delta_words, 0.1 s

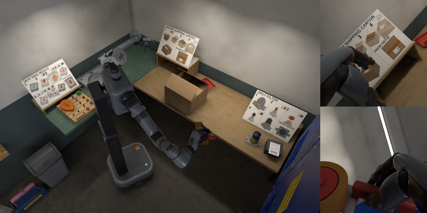R 245 1107 747, 85 34 41, -2 -76 65, 16, tips 17 29 124, 25 61 125, 6 62 125, -14 43 56. L -119 1256 1833, 14 99 9, -84 16 -52, 96, tips 17 13 122, 29 -105 124, 6 -107 124, -18 -107 121. Base. Camera 1694, -1 75 66, 100 2 0

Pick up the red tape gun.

R up 1 away 2 tipaway 0 close 15t507530488i499485494m500487494r500500500 L left 1 away 2 tipaway 0t500500500i500498500m500500500r500500500 B501500506
